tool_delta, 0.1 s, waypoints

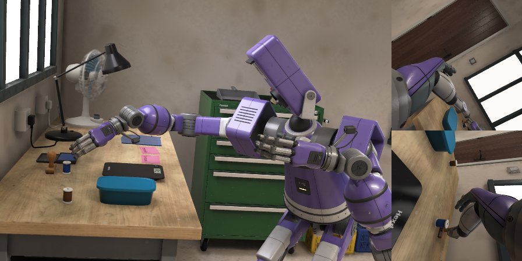R -362 435 1614, -76 65 8, -18 -9 -98, 57, tips 15 11 124, 21 83 125, 4 83 125, -12 84 122. L 217 236 1195, -82 -14 56, 57 2 82, 96, tips 15 12 123, 21 -106 124, 4 -106 125, -13 -107 122. Camera 516, 2 19 98, 100 -9 0

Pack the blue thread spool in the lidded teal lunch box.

R510500522502495489501t500500500i500501500m500499500r500500500 L500500500500500500500
